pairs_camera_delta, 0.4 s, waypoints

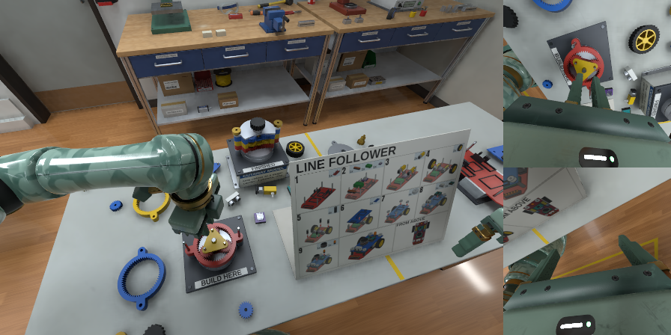R 496 173 445, 0 72 69, 100 -1 0, 110. L -98 124 458, 1 63 77, 23 -75 62, 17. Base. Head 0 50. Camera 567, 0 -64 -77

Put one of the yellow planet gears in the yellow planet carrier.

R: position x=+0 y=+0 z=+0 | L: position x=-82 y=-56 z=+58 rotation rx=-0.3 ry=-0.2 rz=+0.0 grip=+26 | base forward=+0 left=+0 turn_left=+0.0 | head pan=-0.2 tilt=+0.1
